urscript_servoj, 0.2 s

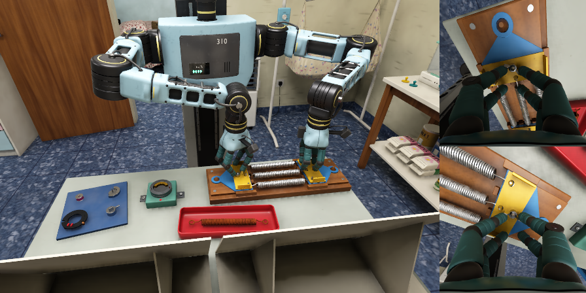R joints 91 14 -101 98 89 -79 153, 402 20 41, 0 0 -100, 37 -93 0, 16, tips 18 -16 131, 19 17 131, -19 16 131, -19 -16 131. L joints 84 63 -94 114 84 -83 -146, 429 245 41, 0 0 -100, 95 -31 0, 16, tips 18 16 131, 19 -16 131, -19 -16 131, -19 16 131. Torso joints 652. Base. Camera 997 -133 535, -81 15 -56, 19 98 -1
servoj([1.5923, 0.2430, -1.7666, 1.7187, 1.5621, -1.3811, 2.6628]) # right
rq_move(218) # right
set_thumb([0.018, -0.016, 0.131]) # right
set_index([0.019, 0.017, 0.131]) # right
set_middle([-0.019, 0.016, 0.131]) # right
set_ring([-0.019, -0.016, 0.131]) # right
servoj([1.4654, 1.0918, -1.6334, 1.9978, 1.4603, -1.4469, -2.5447]) # left
rq_move(218) # left
set_thumb([0.018, 0.016, 0.131]) # left
set_index([0.019, -0.016, 0.131]) # left
set_middle([-0.019, -0.016, 0.131]) # left
set_ring([-0.019, 0.016, 0.131]) # left
set_torso([0.652])
set_base([0.000, 0.000, 0.0000])

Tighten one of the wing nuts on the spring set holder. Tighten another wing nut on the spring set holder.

servoj([1.5964, 0.2639, -1.7565, 1.7322, 1.5637, -1.3846, 2.4281]) # right
rq_move(89) # right
set_thumb([0.019, -0.051, 0.130]) # right
set_index([0.019, 0.052, 0.129]) # right
set_middle([-0.019, 0.046, 0.131]) # right
set_ring([-0.019, -0.046, 0.131]) # right
servoj([1.4628, 1.0797, -1.6178, 1.9826, 1.4664, -1.4581, -2.3223]) # left
rq_move(86) # left
set_thumb([0.017, 0.052, 0.129]) # left
set_index([0.019, -0.051, 0.129]) # left
set_middle([-0.019, -0.046, 0.131]) # left
set_ring([-0.019, 0.046, 0.131]) # left
